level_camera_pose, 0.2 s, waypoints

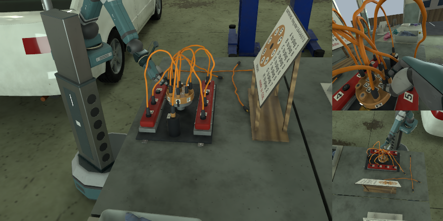R -39 663 1256, 70 71 3, -6 9 -99, 2, tips 10 35 123, 17 59 125, 7 45 62. Base. Camera 1660, -4 55 84, 100 7 0
R490666564570571503494509401002t500500500i500500500m500500500 B500500500

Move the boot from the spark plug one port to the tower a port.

R490667564570571503494510401000t509531486i505469484
